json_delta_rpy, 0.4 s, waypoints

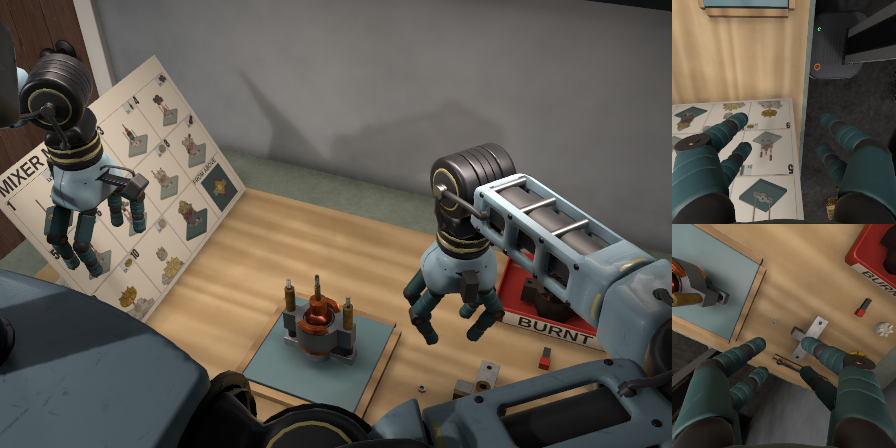R 448 -261 163, 1 2 -100, 43 -90 -1, 36, tips 18 -26 131, 19 26 131, -19 26 131, -19 -26 131. L 391 193 215, 1 -1 -100, -100 6 -1, 74, tips 18 45 131, 19 -45 131, -19 -45 131, -19 45 131. Base. Camera -116 -324 780, 72 27 -64, 34 -94 -1

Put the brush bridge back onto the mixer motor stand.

{"right": {"position": {"x": -1.1, "y": -55.3, "z": -80.2}, "rotation": {"roll": -0.8, "pitch": 0.4, "yaw": -29.3}, "thumb": {"thumb_x": 0.0, "thumb_y": -0.1, "thumb_z": 0.0}, "index": {"index_x": 0.0, "index_y": -0.2, "index_z": 0.0}, "middle": {"middle_x": 0.0, "middle_y": 0.2, "middle_z": 0.0}, "ring": {"ring_x": 0.0, "ring_y": -0.1, "ring_z": -0.1}}, "left": {"position": {"x": 0.1, "y": 0.2, "z": -0.1}, "grip": 0.67, "thumb": {"thumb_x": -0.2, "thumb_y": 0.4, "thumb_z": -0.4}, "index": {"index_x": 0.0, "index_y": -0.3, "index_z": 0.0}, "middle": {"middle_x": 0.0, "middle_y": 0.0, "middle_z": -0.1}}, "base": {"forward": -0.2, "left": -0.2, "turn_left": 0.0}}
